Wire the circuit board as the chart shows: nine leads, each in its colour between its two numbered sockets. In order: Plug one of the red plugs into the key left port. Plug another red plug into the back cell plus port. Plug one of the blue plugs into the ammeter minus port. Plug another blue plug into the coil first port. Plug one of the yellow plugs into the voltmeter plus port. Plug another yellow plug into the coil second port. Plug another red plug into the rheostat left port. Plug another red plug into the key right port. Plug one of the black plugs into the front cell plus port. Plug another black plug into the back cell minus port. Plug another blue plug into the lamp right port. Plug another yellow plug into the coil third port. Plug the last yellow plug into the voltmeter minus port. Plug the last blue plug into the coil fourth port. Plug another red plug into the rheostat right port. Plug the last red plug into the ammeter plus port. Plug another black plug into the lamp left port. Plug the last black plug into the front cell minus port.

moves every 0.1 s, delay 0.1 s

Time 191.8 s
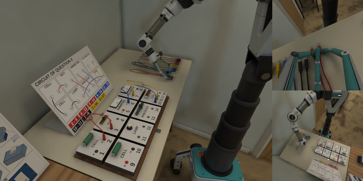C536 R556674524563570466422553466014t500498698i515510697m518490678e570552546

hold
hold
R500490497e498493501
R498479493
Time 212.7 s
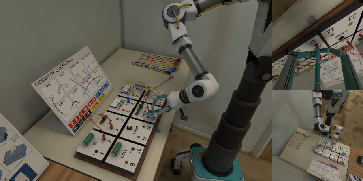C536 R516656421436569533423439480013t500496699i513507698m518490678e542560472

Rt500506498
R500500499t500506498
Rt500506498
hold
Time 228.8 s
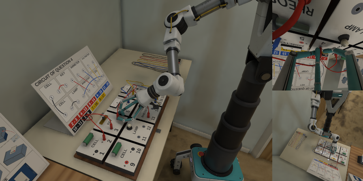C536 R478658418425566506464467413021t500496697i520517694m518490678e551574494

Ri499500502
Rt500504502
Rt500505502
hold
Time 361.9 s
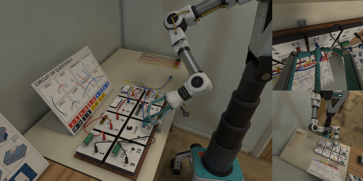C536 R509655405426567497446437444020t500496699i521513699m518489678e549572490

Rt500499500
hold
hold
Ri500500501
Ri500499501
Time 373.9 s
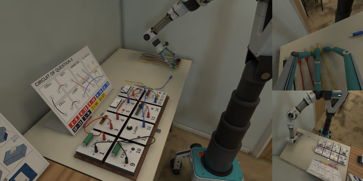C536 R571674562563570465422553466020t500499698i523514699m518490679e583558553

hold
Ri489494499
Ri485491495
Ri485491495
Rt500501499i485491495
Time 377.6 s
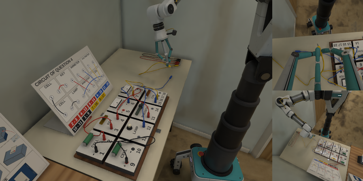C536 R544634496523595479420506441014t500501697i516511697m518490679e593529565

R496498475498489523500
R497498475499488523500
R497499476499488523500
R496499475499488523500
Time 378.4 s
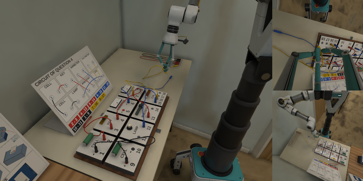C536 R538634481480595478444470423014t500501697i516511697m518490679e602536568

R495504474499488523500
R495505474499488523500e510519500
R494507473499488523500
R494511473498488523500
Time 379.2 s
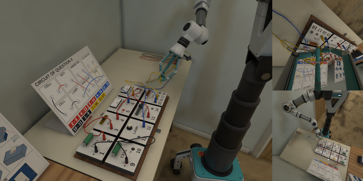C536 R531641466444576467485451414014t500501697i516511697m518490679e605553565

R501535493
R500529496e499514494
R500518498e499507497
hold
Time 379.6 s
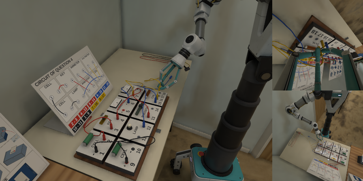C536 R531652464440571464493450414015t500501697i516511697m518490679e605559563

hold
hold
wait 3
R500499499
hold
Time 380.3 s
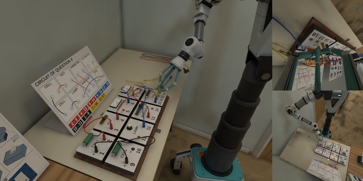C536 R531653464440571464493450414015t500501697i516511697m518490679e605559563

hold
R500501500497500498500
R499502501494500495500
R499503503493500494500
R499502502493500494500
R499502501
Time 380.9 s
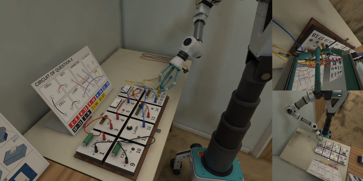C536 R530654464443572460490445417015t500501697i516511697m518490679e606558563

R500503500
R500504499
R501504499
R501504499
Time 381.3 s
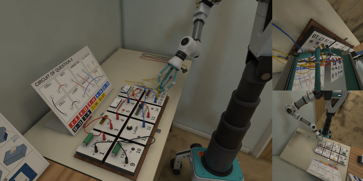C536 R530656464445572457489443419015t500501697i516511697m518490679e606558563

R501504499
R501506499
R501508500
R501508500
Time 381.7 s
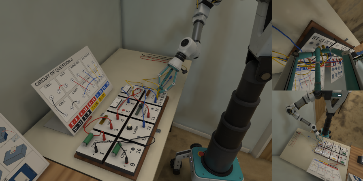C536 R530657464445572457489443419015t500502697i515512697m518490679e606559563

R501507500
hold
hold
hold
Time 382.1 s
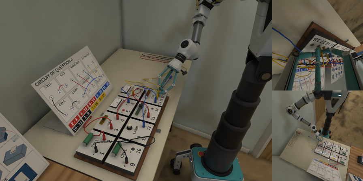C536 R530659464445571457489443419016t500503696i515514697m519490678e606560563

Rt500494502i505503500
Rt500490503i509505500
Rt500487503i509505499
Rt500496501i505502500
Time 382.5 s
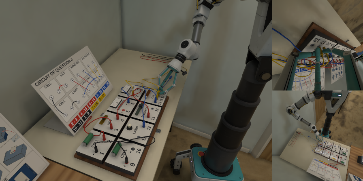C536 R530659465445572457489443419023t500495699i521517697m518490678e606561563

Rt500504499i499497501
Rt500507498i497495502
R501499499i497495502
hold
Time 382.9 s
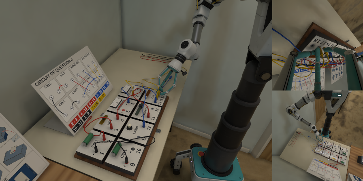C536 R530659465445572457489443419021t500497698i522515699m518490678e606561563

Rt500501500
Ri500499500
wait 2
R500496499
R499492499499500499500
R498488498
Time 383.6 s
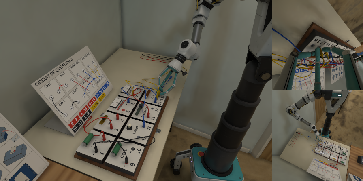C536 R530659465445572457489443419018t500498698i521512699m518490678e606560563

R498487497
R499488496499500499500
R500491496498500499500
hold
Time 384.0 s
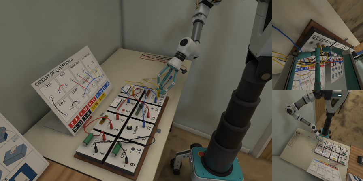C536 R530656464446572456488442419019t500498698i521512699m518490678e606558563

R501497498499500499500
hold
hold
hold
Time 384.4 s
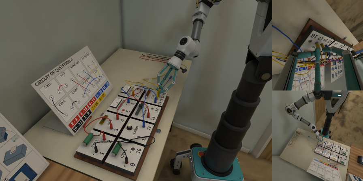C536 R530655464446572455488441420019t500498698i521512699m518490678e606558564

hold
Ri488493496
hold
Ri488493496
Ri489493495
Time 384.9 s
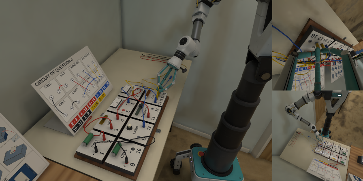C536 R530655464446572455488441420013t500498698i513508697m518490678e606558564

Rt500501500i489493496
hold
Rt500502499
Rt500503499
Rt500504499
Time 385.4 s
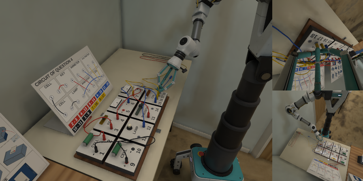C536 R530655464446572455488441420012t500498698i512507696m518490678e606558564

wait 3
R501499498t500500499
hold
R502501497
R502503497
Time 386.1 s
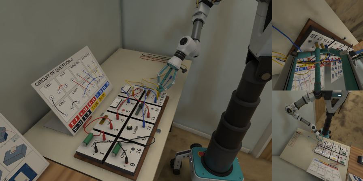C536 R530655463446572455488441420012t500497697i512506696m518490678e606558564

R502505498t500503499
R502506498t500503500
R502507498
R502507498
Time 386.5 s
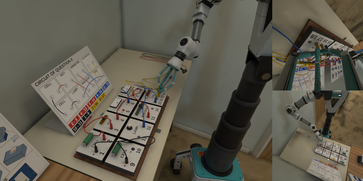C536 R530656463446571455488441420012t500501696i512510697m518490678e606559563

R503508499
R503509499t500494502
R503510499t500490504
R503511499t500486505
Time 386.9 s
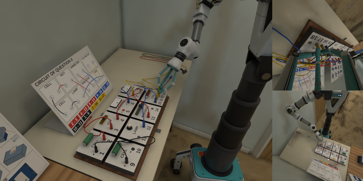C536 R530657463446571455488441420012t500501696i512510697m519490678e606559563

R503511499t500484506
R503511499t500483506
Rt500480507
hold
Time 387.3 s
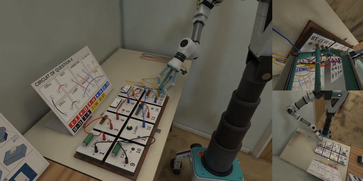C536 R530657463445571455488441420012t500501696i512509697m518490678e607560563

R503507498
R502504498
R501501498
R501499498
R501500499
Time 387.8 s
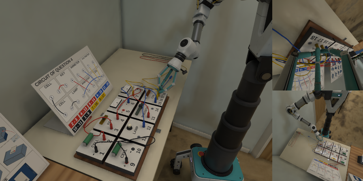C536 R530656463446571455488441420012t500498698i512507697m518490678e606559563

hold
R501502500t500509496
Rt500518494
Rt500515494
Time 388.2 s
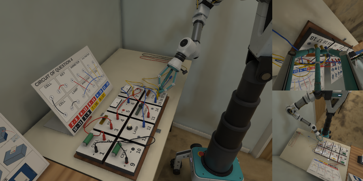C536 R531657463447572455487441420015t500489701i509506696m518490678e606559563

Rt500519493
Rt500524490
Rt500524490
Rt500517492i513509500
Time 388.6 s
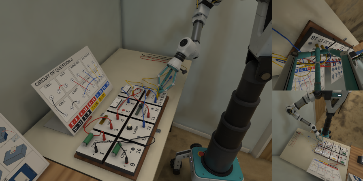C536 R530657463446572456488441420013t500503696i512509697m519491678e606559563

Rt500512494i511508498
Rt500501500i510508497
Rt500493503i506503501
Rt500492503i502499503
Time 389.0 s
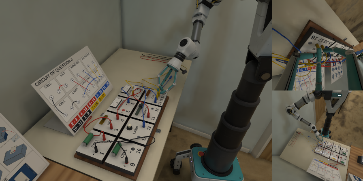C536 R530657463446572455488441420025t500507695i523517694m520493678e606559563

Rt500494502i499497504
Rt500496501i498497502
Rt500495502
Rt500494502i499499501
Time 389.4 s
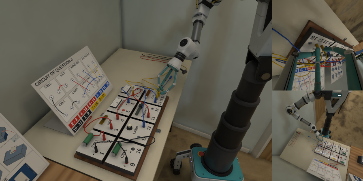C536 R530657463446572455488441420020t500499697i524514699m518490678e606559563

Rt500494502
Rt500495502
Rt500497502
Rt500502500
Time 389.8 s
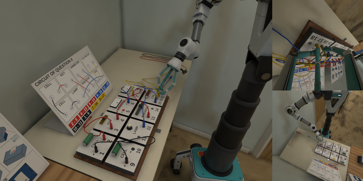C536 R530657463446572455487441420023t500494700i523514699m518489678e606559563

Rt500507498
R501498499t500511496
R505493502t500512494
R510486506t500509495e510485508
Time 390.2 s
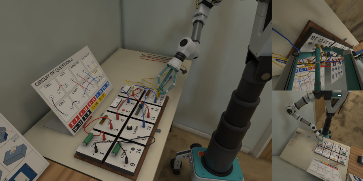C536 R530657463446572455488441420021t500502696i523514699m519490678e606559563

R512475510502500498500t500503497
R512464512504499496500t500497501
R507459512508498491500t500495502e499458512
R504460509512497486500t500496503e488460507
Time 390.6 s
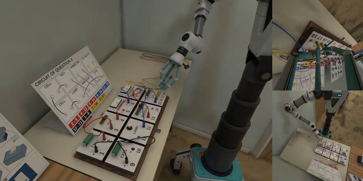C536 R534648467449575458486444418020t500501696i523514699m519490678e608550567

R503466508515496483500i500499500e477461502
R504472509517496481500e470465497
R505478512518495480500e469471494
R505482515518495479500e467473491
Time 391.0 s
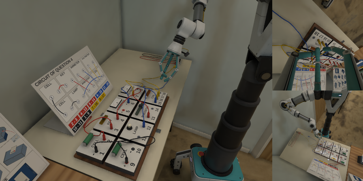C536 R535639472466589469480461410020t500499698i523513699m518489678e600539567

R505486516518495479500e465473489
R504488517518496480500e461471485
R503491517518496480500e458472481
R502492517518496480500
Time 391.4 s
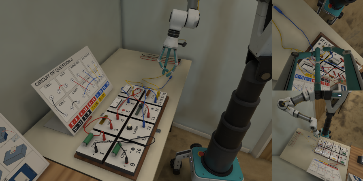C536 R538636478488598485479483404019t500499698i523513699m518489678e588530563

R502494517518496480500
R502495517518496480500
R502496517517496481500
R503496517517496481500
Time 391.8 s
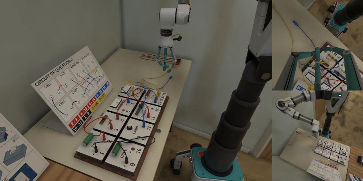C536 R540635486510599504482506402019t500499698i523513699m518489678e574524554

R503497517517496481500
R503498518517496481500
R503500518517495481500
R503501520517495481500
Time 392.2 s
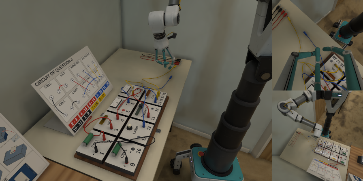C536 R542634493529593522490526404019t500499698i523513699m518489678e563522545

R504502521518495481500
R505503523518496481500
R507505528517496482500
R509507535515497484500e487512482
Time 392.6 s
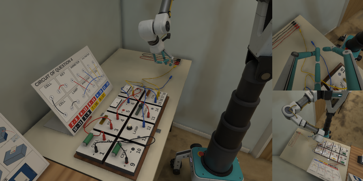C536 R544634502546579540502544410019t500499698i523513699m518489678e554525535

R512511546510497488500e500511500
R516516556e513509517
R517522563e524513530
R518528565501500500500e532520537
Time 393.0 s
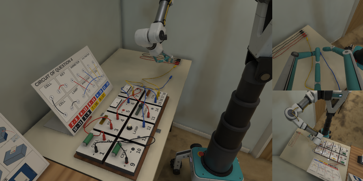C536 R549639518554570547509551414019t500499698i523513699m518489678e556528537

R517535563e535528536
R517540560e537536533
R516542556e535536527
R515544553e532537521
